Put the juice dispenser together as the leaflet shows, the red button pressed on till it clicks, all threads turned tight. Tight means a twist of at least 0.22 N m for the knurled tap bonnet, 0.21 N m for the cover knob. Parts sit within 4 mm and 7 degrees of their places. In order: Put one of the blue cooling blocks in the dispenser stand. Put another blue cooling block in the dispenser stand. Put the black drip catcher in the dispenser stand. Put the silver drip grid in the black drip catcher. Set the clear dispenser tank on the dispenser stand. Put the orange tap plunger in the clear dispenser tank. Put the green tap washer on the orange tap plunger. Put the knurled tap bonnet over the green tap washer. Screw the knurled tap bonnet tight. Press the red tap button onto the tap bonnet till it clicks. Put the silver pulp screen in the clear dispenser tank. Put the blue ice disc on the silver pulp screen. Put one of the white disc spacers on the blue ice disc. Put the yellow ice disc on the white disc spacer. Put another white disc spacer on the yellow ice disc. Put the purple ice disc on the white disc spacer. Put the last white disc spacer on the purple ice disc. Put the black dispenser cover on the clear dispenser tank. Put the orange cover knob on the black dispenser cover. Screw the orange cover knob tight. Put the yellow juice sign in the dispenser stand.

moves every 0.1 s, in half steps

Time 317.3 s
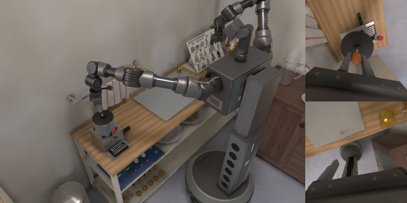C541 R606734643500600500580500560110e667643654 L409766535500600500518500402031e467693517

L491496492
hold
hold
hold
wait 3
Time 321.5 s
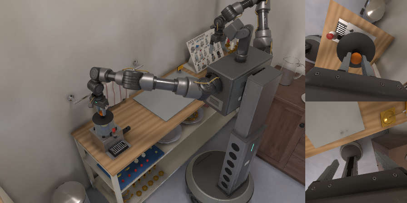C541 R606733643500600500580500560110e667643654 L410775534500600500422500562031e467694512

L503502499498612499500e499504502
L503500499498610499500
L503500499500608500500e499502497
L503500499500610500500
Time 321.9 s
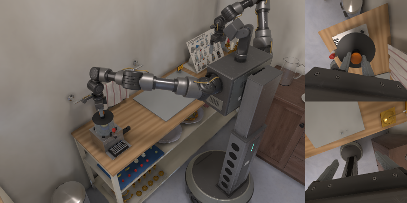C541 R606734643500600500580500560110e667643654 L410775534500600500480500598031e467694512

L503500499500610500500e498504503
L503500499498610499500
L503500499498610499500e500504500
L503500499500612500500
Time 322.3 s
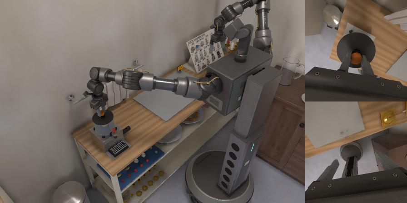C541 R606733643500600500580500560110e667643654 L410775535500600500565500576031e467694512

L501500498500610500500e500500500
L501500498498608499500
L501500498498610499500e501500503
L501500498500612500500
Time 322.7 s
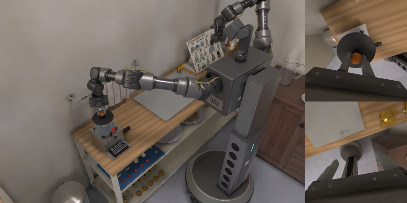C541 R606733643500600500580500560110e667643654 L410775535500600500599500517031e467694512

L501500498500604500500
L501500498500566500500
L501500498500526500500
hold
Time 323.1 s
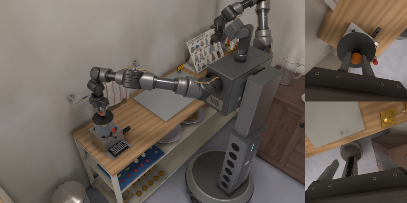C541 R606734643500600500580500560110e667643654 L410775535500600500591500458031e467693512

hold
L501500498500498500510
hold
hold
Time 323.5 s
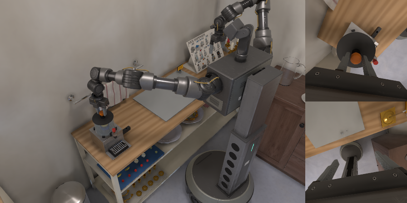C541 R606733643500600500580500560110e667643654 L410775534500600500591500459041e467693512

hold
L500498500500494500500
L500498500500456500500
L500500500500414500500
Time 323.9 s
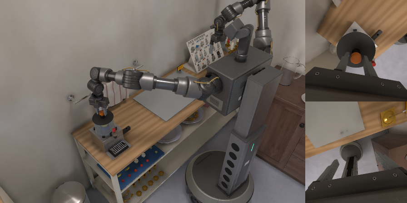C541 R606733643500600500580500560110e667643654 L410775534500600500598500479041e467693512

L500500500500394500500
L500500500500390500500
L502500501500390500500
L502500501500390500500
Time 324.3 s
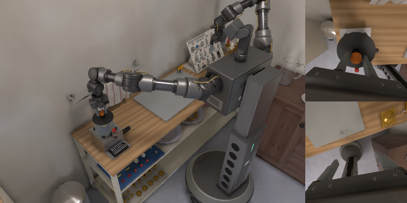C541 R606733643500600500580500560110e667643654 L410775534500600500583500555041e466697512

L502500501500390500500
L500500500500390500500
L500500500500390500500
L500500500500390500500
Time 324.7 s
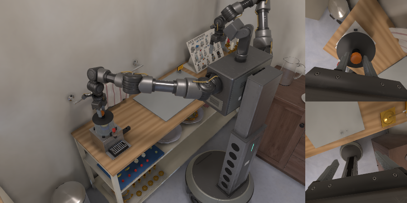C541 R606733643500600500580500560110e667643654 L410775534500600500517500598041e466700512

L500500500500392500500
L500498500500390500500
L500498500500390500500
L500498500500390500500
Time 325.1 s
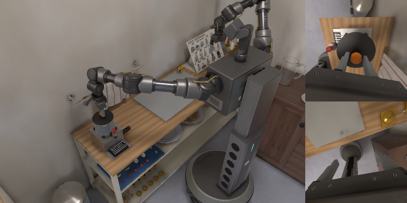C541 R606733643500600500580500560110e667643654 L410775534500600500442500581041e466700512

L501500498500388500500
L500500500500388500500
L500500500500390500500
L502500501500390500500
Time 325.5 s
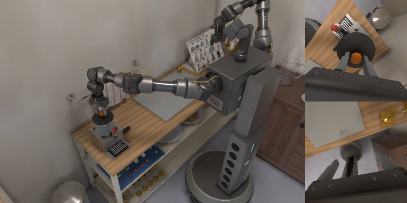C541 R606733643500600500580500560110e667643654 L410775534500600500403500524041e466700512

L502500501500390500500
L500500500500390500500
L500500500500390500500
L501500498500390500500
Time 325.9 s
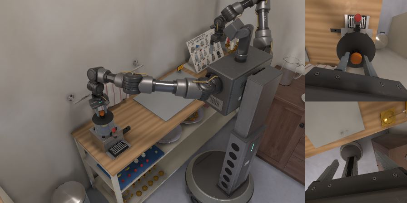C541 R606733643500600500580500560110e667643654 L410775534500600500422500438041e466700512

L502498501500392500500
L500498500500390500500
L500500500500388500500
L501500498500396500500
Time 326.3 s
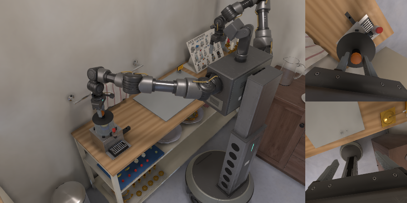C541 R606733643500600500580500560110e667643654 L410775534500600500490500401041e466700513

L500500500500434500500
L500500500500474500500
hold
L502498501500500500460
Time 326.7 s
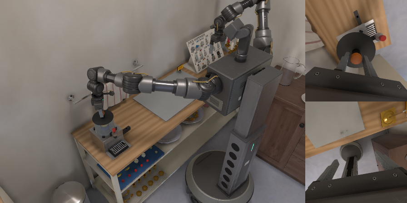C541 R606733643500600500580500560110e667643654 L410775534500600499510500401041e466700513

hold
hold
hold
L500500500500504500500
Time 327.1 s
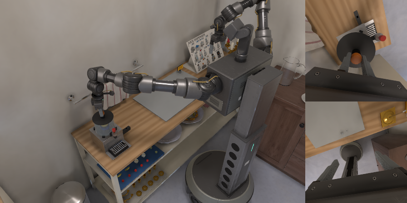C541 R606733643500600500580500560110e667643654 L410775534500600499510500400031e466699513

L500500500500516500500
L500502500500534500500
L500502500500566500500
L500502500501592498500e504484493
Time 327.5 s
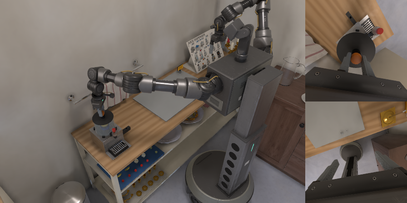C541 R606733643500600500580500560110e667643654 L410775534500600500483500401031e466699512

L500502500501604498500
L500502500500608500500
L500502500500606500500
L500502500501606498500
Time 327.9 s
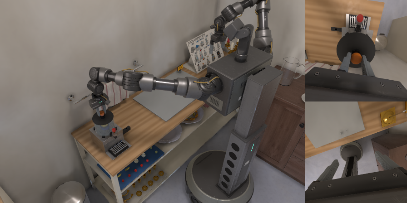C541 R606733643500600500580500560110e667643654 L410775534500600500414500449031e467696512

L500502500500608500500
L502500501500606500500e500498500
L502500501500608500500
L503500499500608500500e498502499
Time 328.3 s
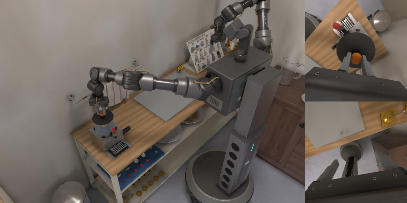C541 R606733643500600500580500560110e667643654 L410775534499600500403499524031e467694511

L503500499500608500500
L503500499498608499500e499502504
L503500499498606499500
L503500499498606499500e498504506
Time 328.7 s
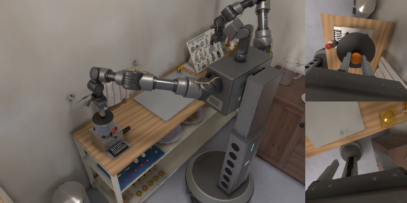C541 R606733643500600500580500560110e667643654 L410775534499600500449500586031e467694512

L503500499498606499500
L503500499501608498500e499502502
L503500499498608499500
L503500499498608499500e501502503
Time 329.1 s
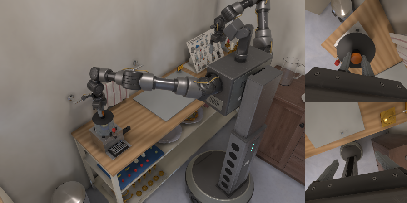C541 R606733643500600500580500560110e667643654 L410775535500600500524500597031e467694512

L503500499500608500500
L501500498500606500500e499504502
L501500498498608499500
L502500497498606499500e500504500
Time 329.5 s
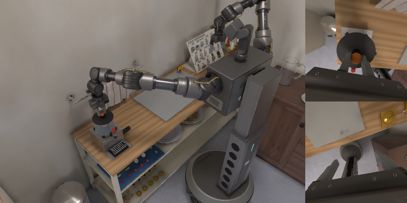C541 R606733643500600500580500560110e667643654 L410775535500600500586500551031e467694512

L502500497500606500500
L501500498500608500500e501502496
L501500498500608500500
L501500498500600500500
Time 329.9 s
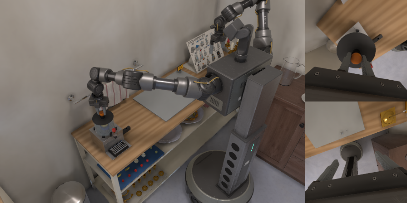C541 R606733643500600500580500560110e667643654 L410775534500600500597500477031e467694512

L501500498500564500500
L501500498500524500500
hold
L501500498500500500500
L501500498500500500510
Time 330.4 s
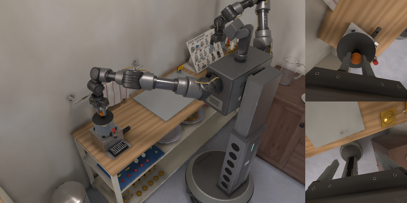C541 R606733643500600500580500560110e667643654 L410775534500600500591500458031e467693512

hold
hold
hold
hold
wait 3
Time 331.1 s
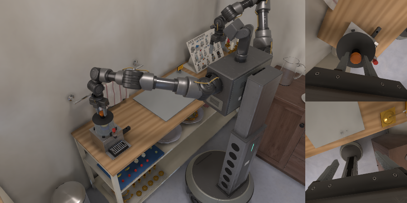C541 R606733643500600500580500560110e667643654 L410775534500600500591500459041e467693512

L501498503500494500500
L501498503500456500500
L500500500500414500500
L501500498500392500500
